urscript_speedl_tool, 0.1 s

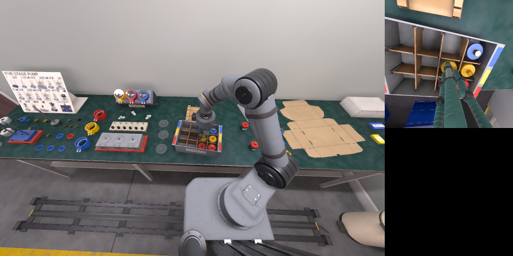R 69 686 432, 1 100 -1, 72 0 70, 25. Base. Head 0 54. Camera 766, 0 81 58, 100 0 0

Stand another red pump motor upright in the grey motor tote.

speedl(in_tool([-0.028, 0.058, -0.132, 0.00, 0.00, 0.00]), a=5)
rq_move(205)
set_base([0.000, 0.000, 0.00])
set_head([0.00, 0.00])
